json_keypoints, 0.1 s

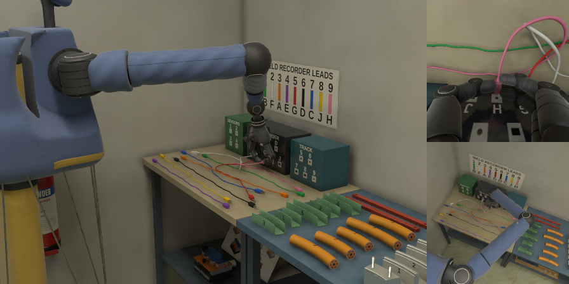R 883 -175 44, 22 5 -97, 2 100 6, 5, tips 0 -15 158, 15 11 159, -15 15 160. Base. Camera -503 -1916 739, 52 81 -26, 84 -55 -2
{"arm": {"points": [857.5, -182.0, 161.0, 883.3, -188.0, 43.2, 883.7, -162.9, 44.7], "thumb": [0.0, -14.7, 158.3], "index": [15.2, 11.4, 159.3], "middle": [-15.2, 14.6, 160.1]}, "base": [0.0, 0.0, 0.000]}

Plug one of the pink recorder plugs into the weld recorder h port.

{"arm": {"points": [860.9, -181.0, 160.4, 886.8, -184.5, 42.9, 887.1, -164.5, 44.1], "thumb": [0.0, 0.6, 148.3], "index": [15.2, 0.3, 152.8], "middle": [-15.2, -0.4, 152.8]}, "base": [0.1, 0.1, 0.000]}
